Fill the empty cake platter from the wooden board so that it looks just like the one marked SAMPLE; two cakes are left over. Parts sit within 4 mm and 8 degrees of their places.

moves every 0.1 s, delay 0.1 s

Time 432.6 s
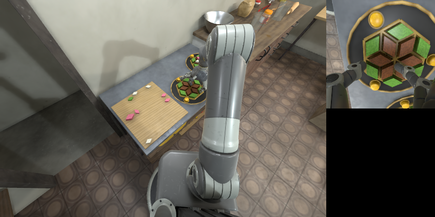C558 R564678406499600502435497576066t500454676i530624657m500544678r470624657e547550326

R481495502t500512500m500488500
R473494504t500511500i500501500m500489500
R463493505t500502500i500498502m500496499r500498502
R454492505t500502500i500500501m500497500r500501500
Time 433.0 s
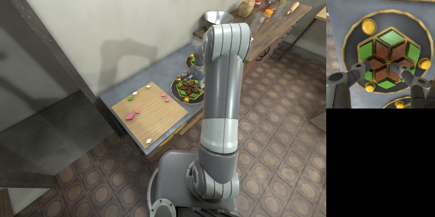C558 R554675407499600502435497576040t500467676i530625656m500530678r470624657e541549326

R447492506500499500500t500501500m500497500r500500501
R443494507t500503500i500496503m500496500r500496503e472504500
R442496507499499500500t500501500i500501499m500499500r500499500e471507501
R441496507t500503499i500498502m500497499r500498501e473509502
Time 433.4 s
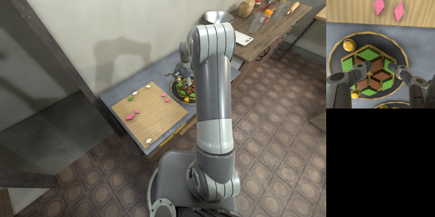C558 R530672410499600502434498575035t500468676i530622659m500527678r470622660e529551326

R441497507500499500500t500502500i500503497m500501500r500503497e474510503
R442500507r500503498e474512504
R442502507500499501500i500502498e474516504
R443504507e475519505
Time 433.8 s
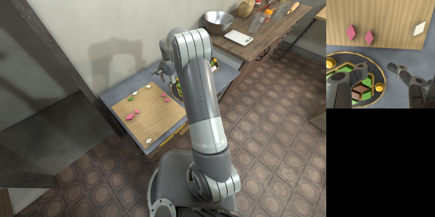C558 R504672414499600501433498575033t500470675i530624657m500527678r470625657e517557327

R448505506500499500500
R455506505
R465507504
R475506504
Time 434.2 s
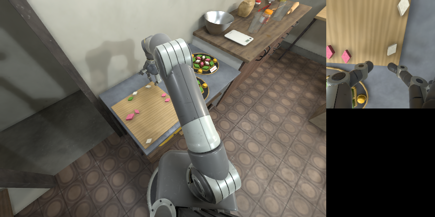C558 R482674417499600501433499574033t500471676i530625657m500527678r470625657e508565330

R484504503501499501500
R490504501
hold
R499500500
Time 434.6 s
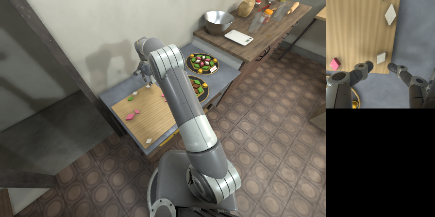C558 R476676418499600501432498573033t500471676i530625657m500527678r470625657e506568331

hold
hold
R500508500500501500500
R500516500500502500500
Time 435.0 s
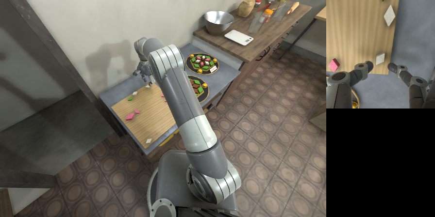C558 R476677418499600501433498574033t500471676i530625657m500527678r470625657e506569331

R500519500
R500517500500501500500
R500512500
R500508500
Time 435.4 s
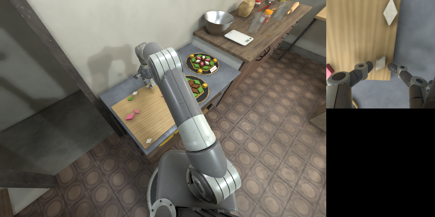C558 R476684418499600501434498575033t500471676i530625657m500527678r470625657e505572333

R500504500
hold
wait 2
Rt500504500m500496500
hold
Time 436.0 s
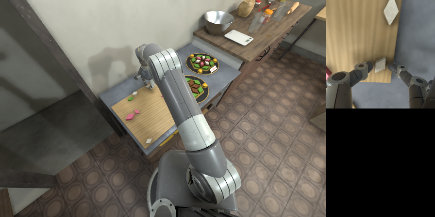C558 R476685418499600501434498575032t500471676i530625657m500527678r470625657e505573333

Rt500504500m500496500
Rt500504500m500496500
Rt500504500m500496500
Rt500504500m500496500
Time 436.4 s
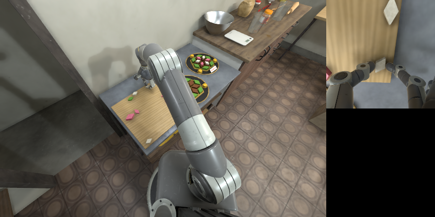C558 R475685418499600501434498575022t500476676i530625657m500521678r470625657e505573333

Rt500499500m500500501
Rt500501500i500497503m500497499r500497502
R500497500i500495504r500495504
R500492500t500503499i500493506m500495498r500493506
R502483500i500493506m500496499r500494505
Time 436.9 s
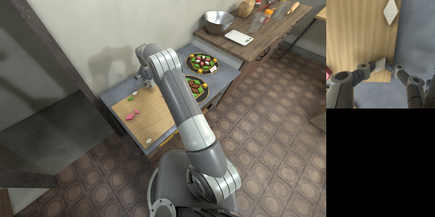C558 R475684418499600501434498575021t500476676i530620661m500521678r470620660e505572333

R504475499i500494505m500497499r500494505
R514471498r500495503
R531471498r500497502
R547476498
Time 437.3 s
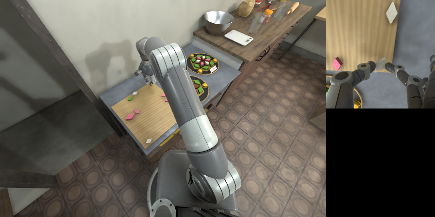C558 R483672417499600502434498575021t500476676i530615665m500521678r470613666e510563329

R557483497
R561490496499499500500
R562494496i500498501r500499501
R563498496e524487497
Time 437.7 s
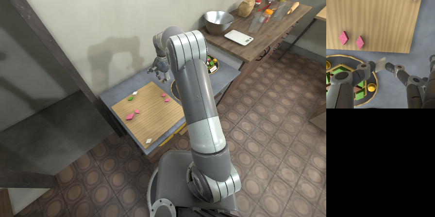C558 R509667415498600501433498574021t500476676i530614666m500521678r470614666e522554327

R563502496
R559505496
R554508496500499499500
R545511496
